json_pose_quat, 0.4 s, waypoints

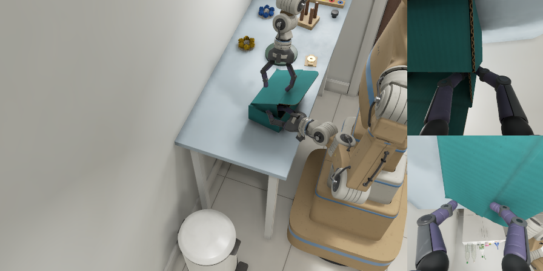R 394 14 165, -6 43 -90, -100 1 7, 63, tips 0 -43 146, 0 37 146. L 396 85 96, 89 -35 -28, 37 93 0, 0, tips 0 5 146, 0 -9 145. Base. Camera 162 1053 1394, 27 -50 -82, -93 -37 -8
{"right": {"position": [0.394, 0.014, 0.165], "rotation": [0.131, -0.680, 0.699, 0.180], "gripper": 0.063, "thumb": [0.000, -0.043, 0.146], "index": [0.000, 0.037, 0.146]}, "left": {"position": [0.396, 0.085, 0.096], "rotation": [0.589, 0.150, 0.786, -0.110], "gripper": 0.000, "thumb": [0.000, 0.005, 0.146], "index": [0.000, -0.009, 0.145]}, "base": [0.000, 0.000, 0.000]}

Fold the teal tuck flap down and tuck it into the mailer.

{"right": {"position": [0.377, 0.024, 0.185], "rotation": [0.155, -0.656, 0.723, 0.150], "gripper": 0.061, "thumb": [0.000, -0.044, 0.146], "index": [0.000, 0.035, 0.147]}, "left": {"position": [0.395, 0.085, 0.098], "rotation": [0.590, 0.150, 0.786, -0.112], "thumb": [0.000, -0.007, 0.140], "index": [0.000, 0.015, 0.131]}}
